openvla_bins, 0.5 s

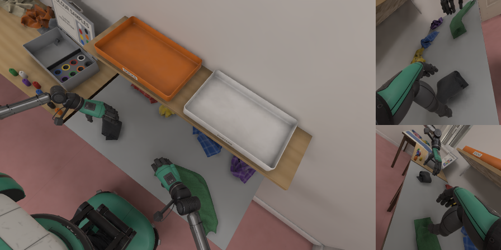R -117 201 836, -29 10 95, -49 -87 -5, 60, tips 15 9 124, 21 84 125, 4 85 125, -13 85 122, -28 86 110. L -392 -17 934, -2 41 91, -100 -6 1, 96, tips 15 11 123, 21 -105 124, 4 -106 126, -13 -106 122, -28 -104 102. Base. Camera 978, 11 -39 -91

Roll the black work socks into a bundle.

128 128 128 128 128 128 160 128 128 128 128 128 128 128 128 128 128 128 128 128 128 128 135 126 122 130 112 133 255 128 128 128 128 128 128 128 128 128 128 128 128 128 129 129 128 128 128
